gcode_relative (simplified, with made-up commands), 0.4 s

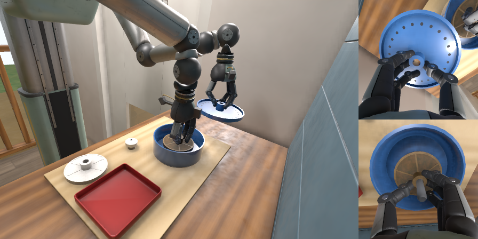R 595 63 74, 0 7 -100, -3 100 7, 21, tips 0 -17 143, 23 16 145, 0 22 147, -23 4 141. L 653 241 172, 13 -5 -99, -85 -51 -9, 22, tips 0 17 144, 23 -16 147, 0 -22 148, -23 -1 141. Base. Camera 812 -375 403, -41 78 -47, 85 52 11

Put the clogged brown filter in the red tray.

T1 G91 G1 X-0.3 Y-0.1 Z7.4 A0.0 B0.0 C0.0 S6.0
T2 G91 G1 X0.0 Y0.0 Z0.0 A0.0 B0.0 C0.0 S7.1
T2 M100 (index) 0.0 1.1 -1.0
